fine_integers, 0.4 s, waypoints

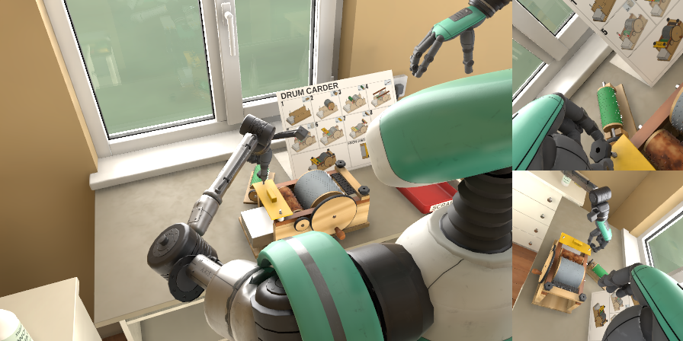R 477 -335 1280, -1 1 -100, 28 96 1, 96, tips 15 -12 123, 21 106 124, 4 106 125, -13 107 122, -28 104 102. L 604 71 1013, 0 1 -100, -97 26 0, 11, tips 15 -30 124, 16 -66 125, 6 -45 63, -10 -43 56, -22 -42 51. Base. Camera -216 330 1655, 77 -23 -59, -32 -95 -5
47735,-33527,128029,-4447,-31018,-159,9600,1493,-1205,12306,2111,10566,12423,395,10634,12532,-1254,10670,12162,-2815,10437,10222,60418,7138,101326,-19118,24843,169,1102,1488,-2959,12373,1585,-6641,12525,610,-4482,6282,-1049,-4275,5563,-2209,-4188,5079,0,0,0

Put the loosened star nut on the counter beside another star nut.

47729,-33520,128039,-4447,-31019,-160,9600,1492,-1200,12307,2112,10562,12425,393,10631,12533,-1256,10666,12164,-2816,10434,10224,66160,18676,95526,-20891,23369,342,0,1538,-3922,12122,1709,-5595,12242,611,-4458,6294,-1072,-4261,5566,-2142,-4109,5120,-1,1,2
